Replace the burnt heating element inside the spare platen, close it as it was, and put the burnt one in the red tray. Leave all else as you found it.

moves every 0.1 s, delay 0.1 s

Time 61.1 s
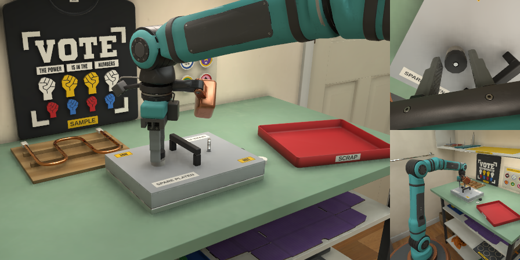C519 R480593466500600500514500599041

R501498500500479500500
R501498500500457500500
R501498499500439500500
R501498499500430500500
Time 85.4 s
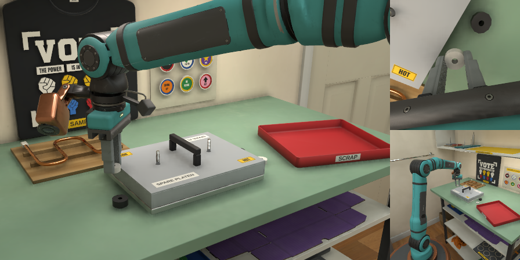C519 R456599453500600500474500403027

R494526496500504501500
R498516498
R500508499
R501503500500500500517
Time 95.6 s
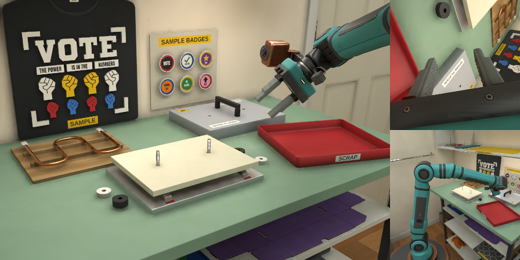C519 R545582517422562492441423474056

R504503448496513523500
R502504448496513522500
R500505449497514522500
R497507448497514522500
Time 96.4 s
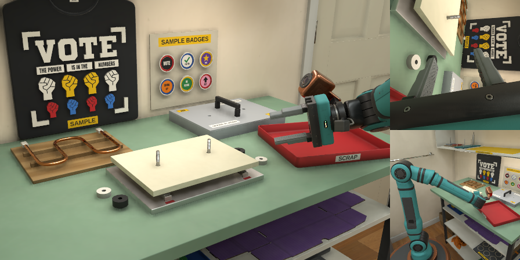C519 R544586486403520515479402493056

R473529481493504511500
R479522493
hold
hold
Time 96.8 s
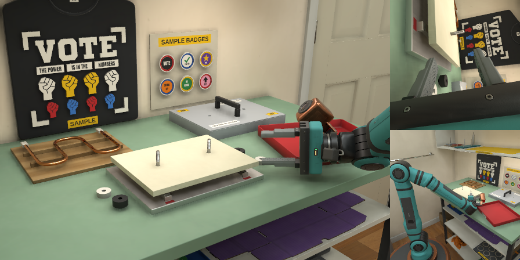C519 R537595480402509519491400501056

hold
hold
hold
R491499501499500500500
R482499503
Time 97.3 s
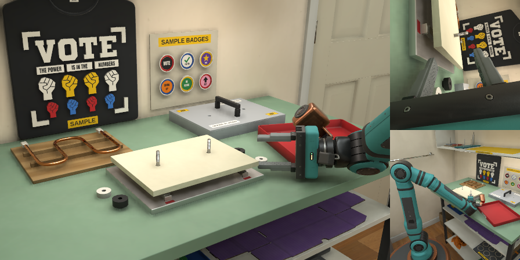C519 R536595480402509519491400501056

R476499504
R476500504
R480499502
R485499502
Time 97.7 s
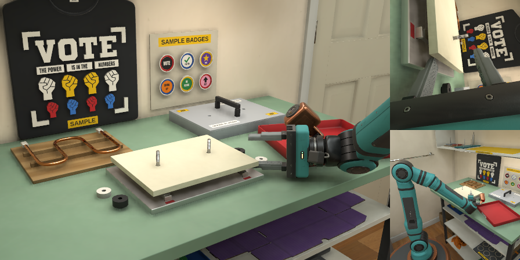C519 R529595482402509519491400502056

hold
hold
hold
hold
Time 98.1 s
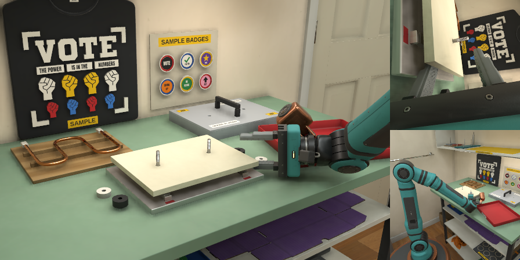C519 R526595482402509519491400502056

R499499499500500500460
R499499499500500500460
R499499499500500500460
R500498499501500500469
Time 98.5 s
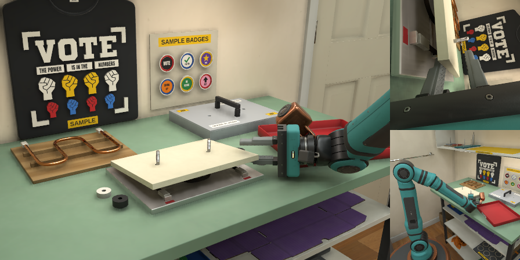C519 R526595482402509519491400502013

R500498499
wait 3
R500496499500500503500
R501492499501500506500
R500488499501500508500
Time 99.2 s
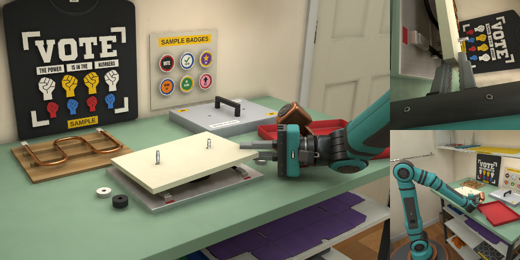C519 R526595482402508519492400502012

R500484499502500508500
R500476499501500506500
R501467501
R504465515501500502500
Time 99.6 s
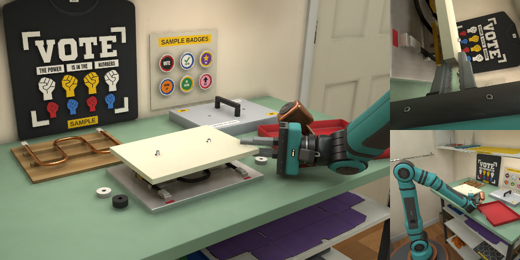C519 R526590482402501519499400500012

R507469532502500500500
R511479551503500498500
R513487564503500497500
R515492571503500496500
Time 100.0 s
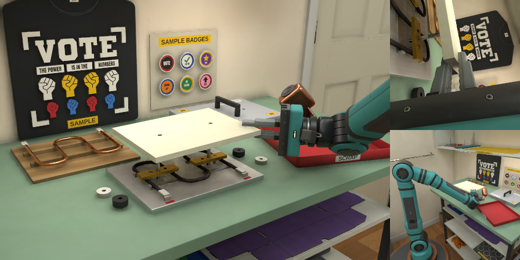C519 R528582492402503519497400498012

R516495574504501496500
R516495575504501496500
R516495574504501496500
R516495574504501496500
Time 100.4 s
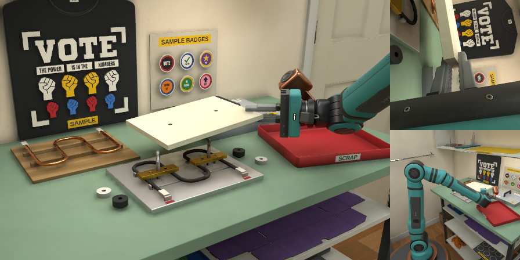C519 R533581514402507519491401494012

R516495574504500495500
R516496575504500495500
R516496575504501495500
R516495575504501496500
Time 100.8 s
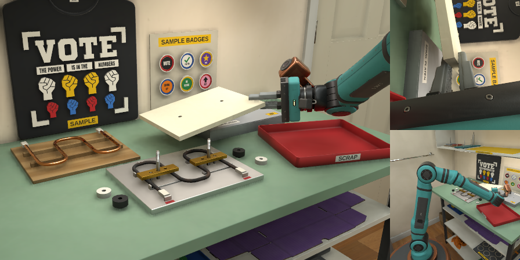C519 R538580538403513519485402490012

R516495574504501496500
R515498570504501496500
R514503564504501497500
R510509548503501498500
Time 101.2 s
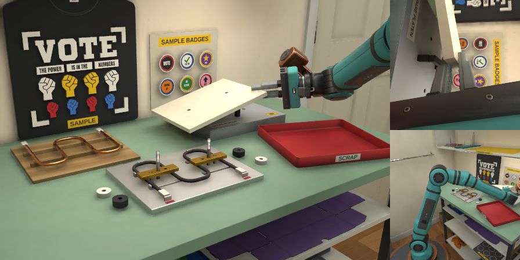C519 R542579560404518520479403486012

R506513531
R503512515
R501509505
R500505501
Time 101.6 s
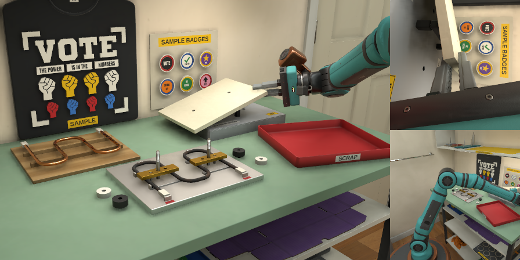C519 R544583571404519521477404485012

R500502499
hold
hold
hold
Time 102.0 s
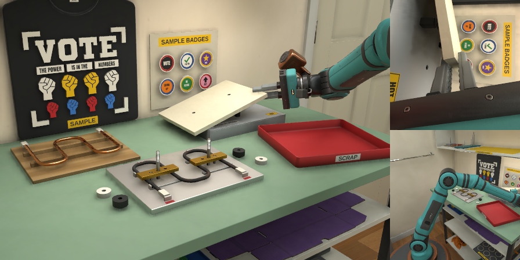C519 R545585571404519521477404485012

R500499499500499499518
hold
hold
R500499499500500500500
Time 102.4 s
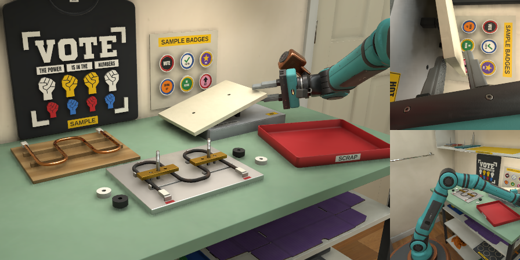C519 R545585571404520520477404485030

hold
hold
R516495495
R531491491
R541488484496500496500
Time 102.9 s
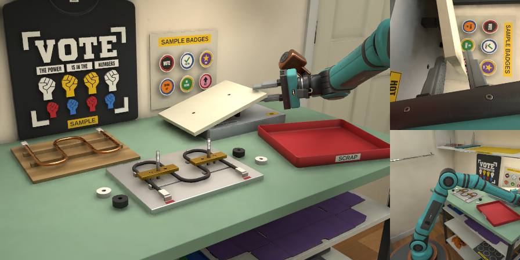C519 R548584570404520521477404485030

R539486479491501492500
R525484471486500487500
R511482465483499484500
R498481461482499482500
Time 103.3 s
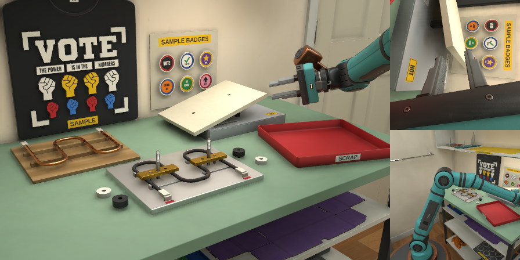C519 R557580563407531518467406496030

R491482458482500481510
R486483457482501480500
R483484456482502480500
R481485455482503479500
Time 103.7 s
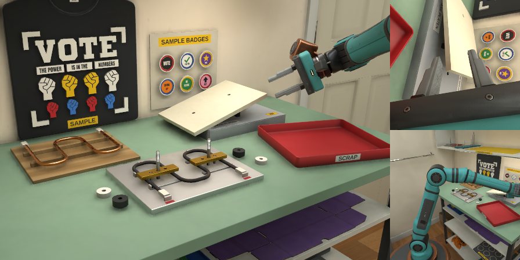C519 R554575551415552510449415514040

R479487455483504479500
R477488454484506479500
R475489453485507479500
R474491452486509479500
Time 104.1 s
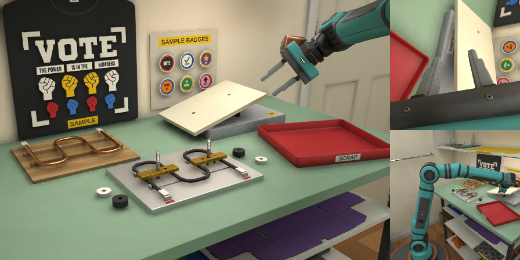C519 R547572537429570503434432531040

R473493451487510478500
R471495450488511478500
R469497449489512478500
R467499448490513479500
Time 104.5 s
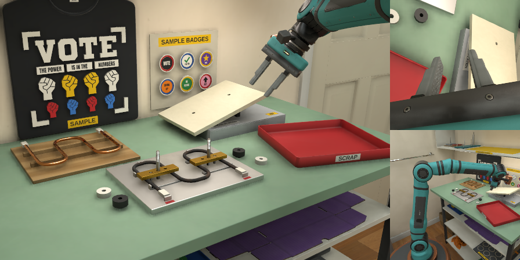C519 R539571522447585499425453547040

R466502447491514479500
R464504447493515479500
R461508446494515479500
R459511445496516479500
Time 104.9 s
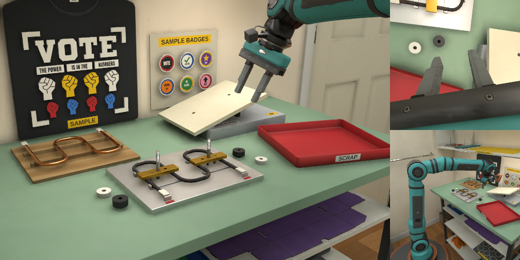C519 R528572507467594498425475561040

R457516445497517480500
R457522446498518480500
R458528450499518481500
R465532463499516483500
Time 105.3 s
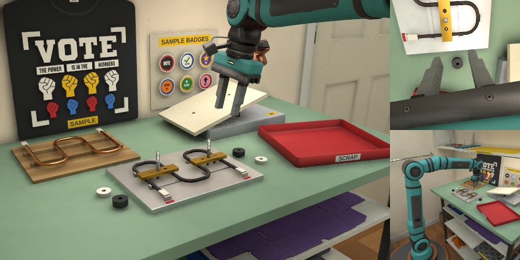C519 R515578490487599500434492575040

R473533477499514486500
R485525490
R493514496
hold
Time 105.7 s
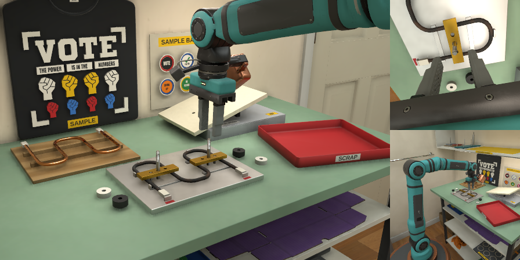C519 R508587485500600500443500582040

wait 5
R501499500
hold
hold
R501514500
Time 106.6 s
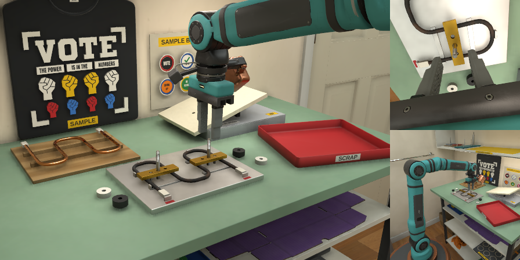C519 R508587485500600500443500583040

R501528500500501500500
R501538500
R500537499
R501530499
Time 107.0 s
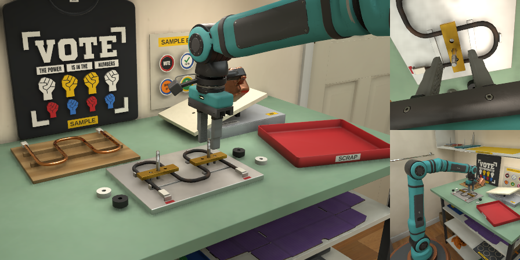C519 R508597485500600500444500583040

R501522499
R501513499
hold
R500502499
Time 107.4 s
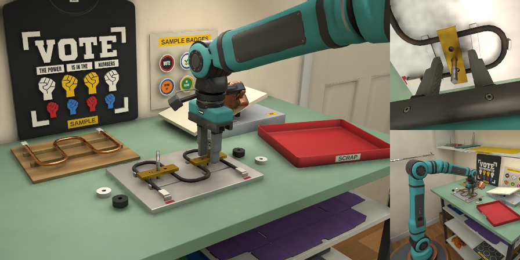C519 R508603485500600500444500583040

hold
R500500499500500500460
hold
hold
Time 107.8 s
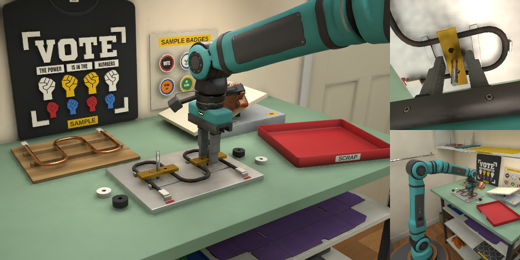C519 R508603485500600500444500583024

R501499500
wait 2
R501490499
R501481499
R501470499
R500463499
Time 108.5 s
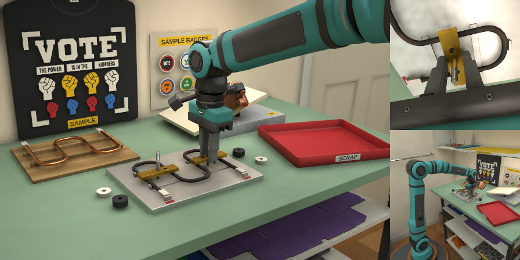C519 R508600485500600500444500583024

R500460500
R502463497
R509478486
R517496472
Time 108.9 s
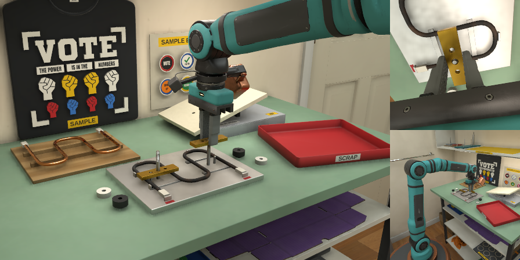C519 R508589485500600500444500583024

R526512458
R531520449
R534524445
R535526444
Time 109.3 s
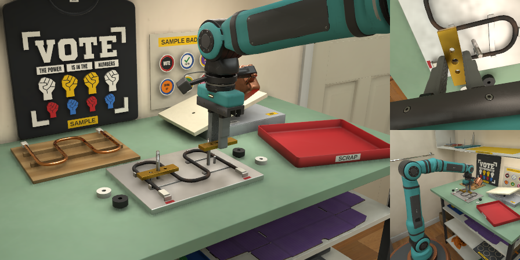C519 R515592473500600500444500583024

R534528445
R532530449
R525530460
R517528472
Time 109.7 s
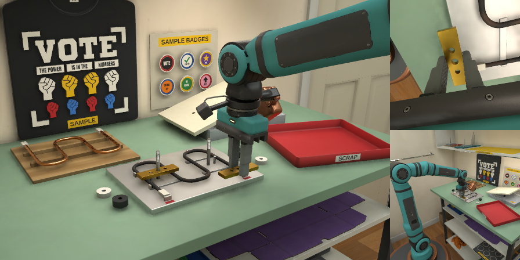C519 R526601457500600500444500583024

R509521485
R504514493
R502507497
R501503499500500500516
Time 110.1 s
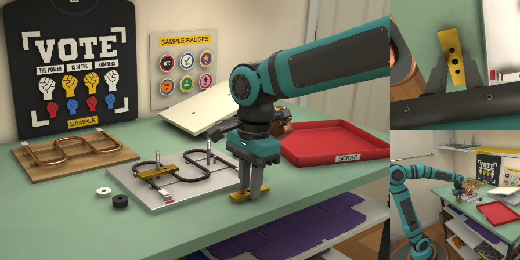C519 R529608452500600500444500583024

hold
hold
hold
hold
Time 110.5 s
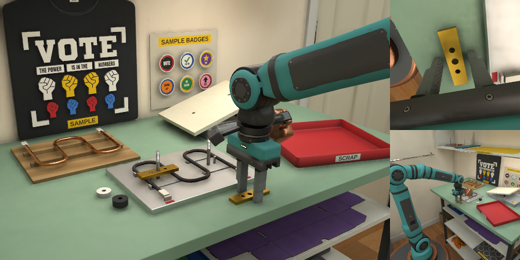C519 R529609452500600500444500583040

hold
R496482501
R489466503
R474454507
R460453511
R446462515
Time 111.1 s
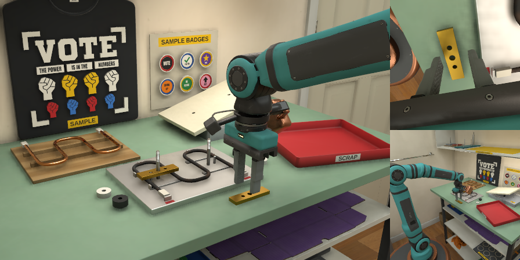C519 R525600453500600500444500583040

R438470518
R433477519
R431480520
R430481520
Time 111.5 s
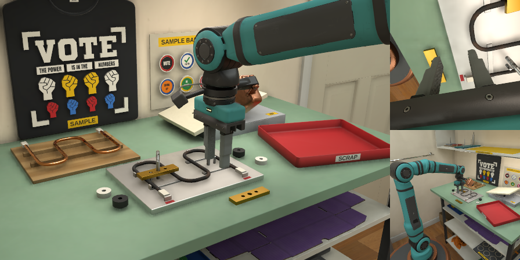C519 R506591459500600500444500583040

R432483519
R441491516
R453498513
R470502508
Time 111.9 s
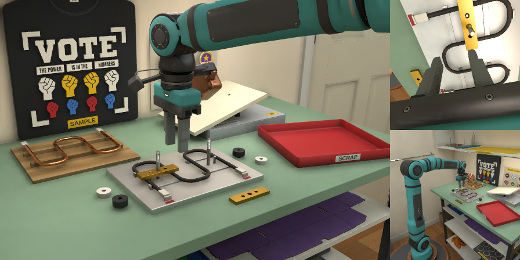C519 R486586464500600500444500583040

hold
hold
R499499500
hold
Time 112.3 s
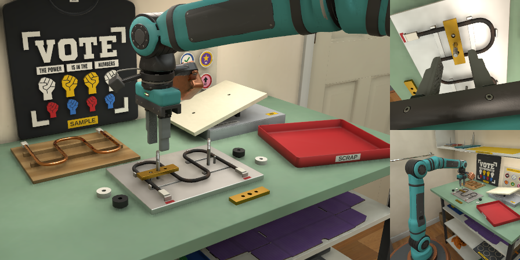C519 R480587466500600500444500583040

hold
R501514500
R500528500
R500538500500499500500
R501538500
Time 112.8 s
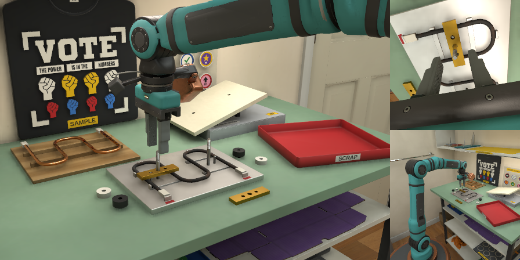C519 R480592466500600500444500583040

R501530500
R502523499
R501513499
R501507499
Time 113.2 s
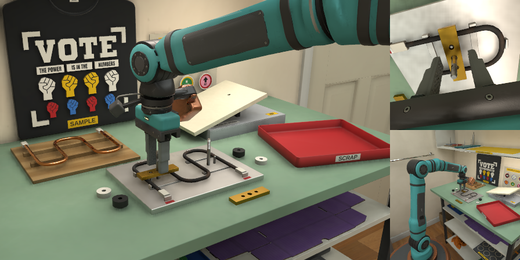C519 R480602466500600500444500583040

hold
hold
hold
R501499500500500500460
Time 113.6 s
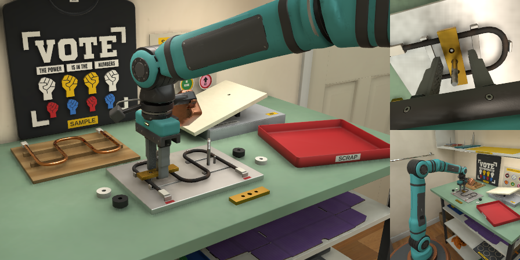C519 R480603466500600500444500583040

hold
hold
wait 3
R501490500
R501481500
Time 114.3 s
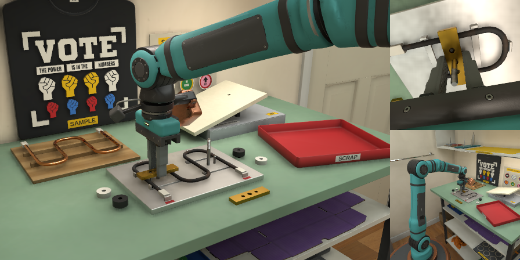C519 R480603466500600500444500583024

R501470500
R501464500
R501460499
R499462499501499500500
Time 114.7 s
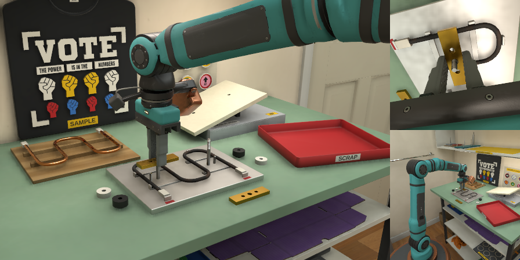C519 R480594466500600500444500583024

R488475498500493500500
R475490497500486500500
R464504496500480500500
R459510495500477500500
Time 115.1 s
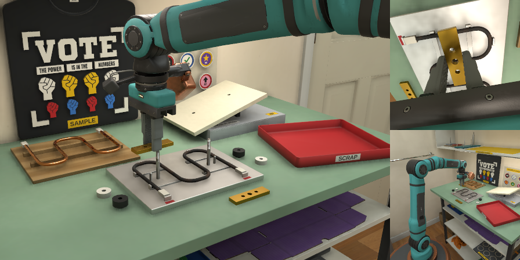C519 R474589466500600500435500576024

R458512494500476501500
R458512494500475501500
R458514495500475501500
R458514495500475501500
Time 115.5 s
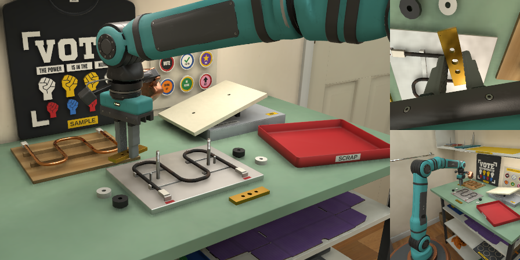C519 R461593464500600500417500556024

R459515495500476500500
R460517494500476500500
R462520495500476500500
R465524495500477501500
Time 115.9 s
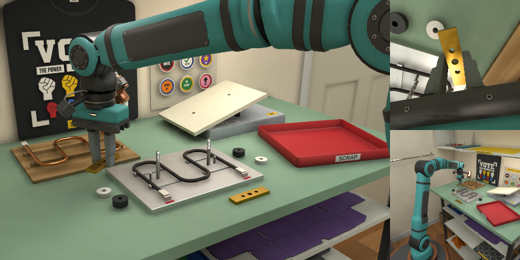C519 R448598462501600500406501534024

R473526497500483501500
R482527497500490501500
R491521499
R496514499
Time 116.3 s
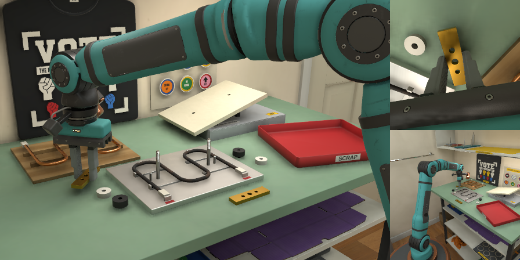C519 R441607462500600500402500519024

R499507499
R501503499500500500516
hold
R501499500
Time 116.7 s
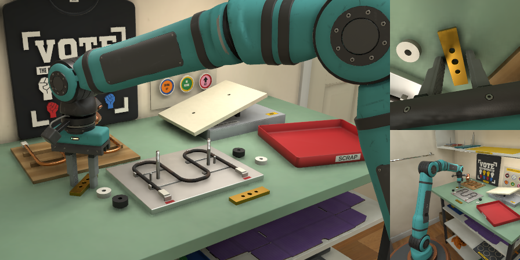C519 R440609461500600500402500519040

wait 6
R502498500
hold
hold
R509484502500496500500
R518469504500492500540
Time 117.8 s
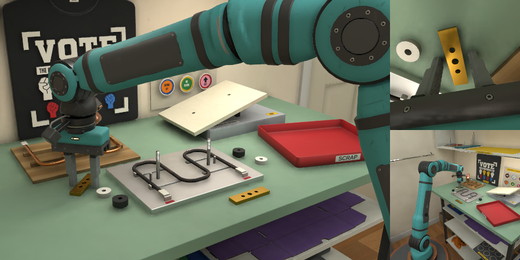C519 R441609462500600500402500519040

R530457507500485500540
R541455510500481500540
R548458512500477500522
R553462514500476500500
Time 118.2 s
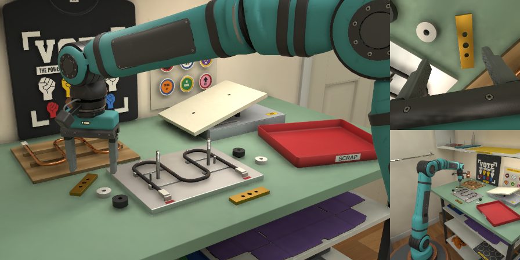C519 R449598464500600500400500504089

R557465514500475500500
R560470515500475500500
R562476515500475500500
R563482516500476500500
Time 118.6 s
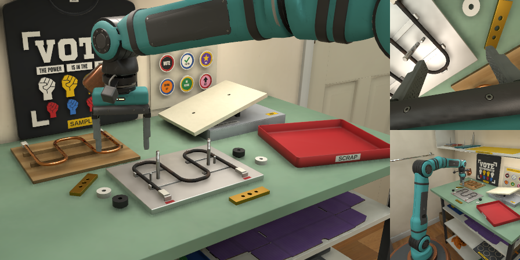C519 R466588468500600500402500478089

R564488516500476500500
R564495516500476500500
R556502514500479500500
R545509511500484500500
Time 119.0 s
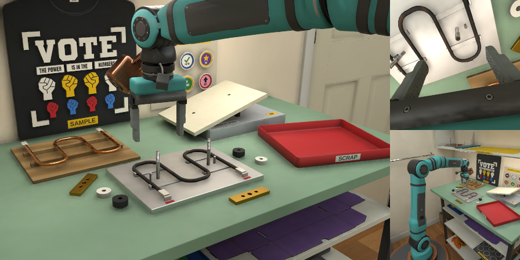C519 R485584473500600500411500454089

R529509507500490499500
hold
hold
hold
